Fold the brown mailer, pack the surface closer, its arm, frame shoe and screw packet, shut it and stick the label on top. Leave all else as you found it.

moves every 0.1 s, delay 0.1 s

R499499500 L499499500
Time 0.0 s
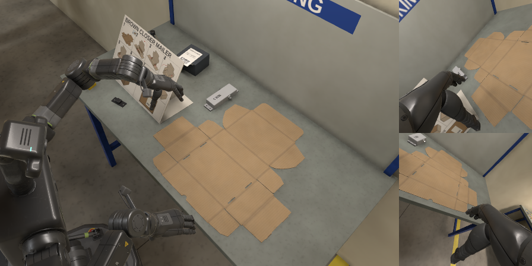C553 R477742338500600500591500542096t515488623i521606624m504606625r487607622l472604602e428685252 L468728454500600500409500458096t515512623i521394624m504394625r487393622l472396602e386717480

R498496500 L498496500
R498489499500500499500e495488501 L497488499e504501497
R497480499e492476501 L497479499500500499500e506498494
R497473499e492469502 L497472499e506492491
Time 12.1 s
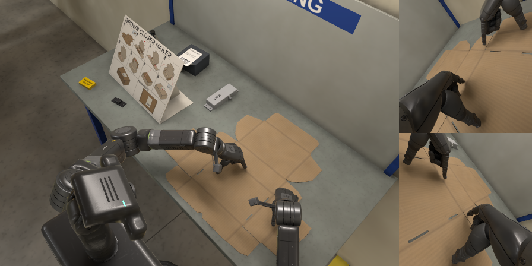C553 R567770368500600500531500595071t512488623i515604624m506544574r490540566l479539560e553750272 L530770409500600500402500480065t518508625i517398625m507456574r490460566l479461560e432743420

Lt498504499
Rt502500500
R500499500i500501500 Lt499502499
hold
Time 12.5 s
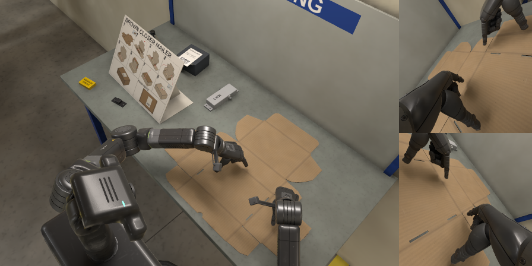C553 R567770368500600500531500595071t515488623i515605624m506544574r490540566l479539560e553750272 L530770409500600500402500479071t516512623i516395624m507456574r490460566l479461560e432743420

hold
L498498499
hold
hold
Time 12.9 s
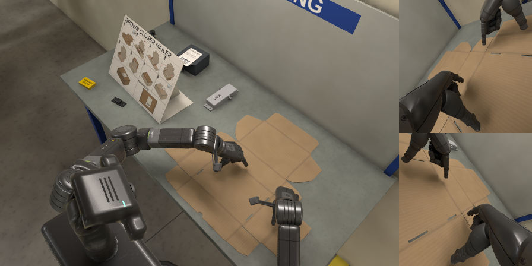C553 R567770368500600500531500595072t515488623i515606624m506544574r490540566l479539560e553749272 L530770409500600500402500479072t515513623i516394624m507456574r490460566l479461560e432743420

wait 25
R501499501500499500500t500502501i500496501 L499499503t500496502i500503501
R511500505501493500500t500511502i500489502 L494500522500506499500t500490502i499511502
R522501510502487500500t500516501i500484500 L489501543500512498500t500485501i499516499
R528502512503484500500t500514499i500486495 L486502555500514497500i500514497
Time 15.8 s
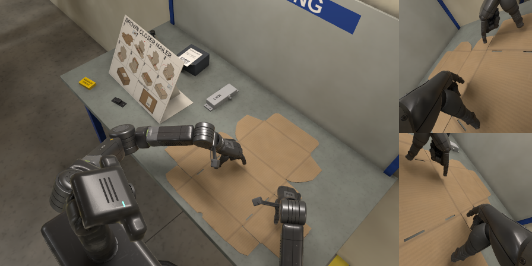C553 R572771370500600501522499598057t515497625i515595625m506544574r490540566l479539560e553748274 L528770418501600500401501488059t515505624i515405625m507456574r490460566l479461560e427741422

R528502513503484499500t500510494i500488489 L486502556500514497500t500492500i500511490
R528502512503484499500t500509488i501489484 L486502555500515497500i501511484
R529501512503484499500t501510484i501493489 L486502555500515497500t500500497i501509486
R529502512503484500500t500505491i500497493 L486502555500515497500t500496494i500503493
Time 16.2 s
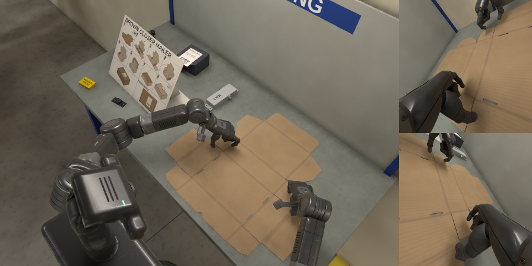C553 R584772376499600505499495600034t516512614i516578610m506544574r490540566l479539560e555743282 L522772441505600499400505509042t515496624i516422610m507456574r490460566l479461560e423738425

R527501511502485500500t501505493i500499498 L488501551501514497500t501490486i500501498
R517501506501490499500t500506499i501495499m500500499r500500499l500500499 L492501532501510498500t501489484
R506499501501496499500t500501498i500499499m500499500r501500500 Lt500491492i500502499
R500499498t500504499i501495499m500500499r500500499 L499498499t500491502i502511497m500500498r500500498l500500498
